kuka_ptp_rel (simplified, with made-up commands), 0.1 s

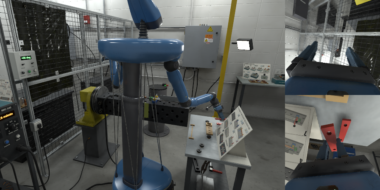R joints 30 21 76 -26 -81 31, 505 -574 101, 2 -51 -86, 87 43 -24, 28. L joints 60 35 135 1 -105 0, 346 676 551, 46 78 -42, -86 50 0, 94. Torso joints 650. Base. Camera -1107 -709 791, 81 50 -31, 53 -85 1

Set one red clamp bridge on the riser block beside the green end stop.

R: PTP_REL {A1 -1.98, A2 0.32, A3 2.50, A4 0.19, A5 -2.53, A6 -0.81}
R: GRIP(0.4)
L: PTP_REL {A1 0.04, A2 0.01, A3 0.08, A4 0.04, A5 -0.07, A6 0.00}
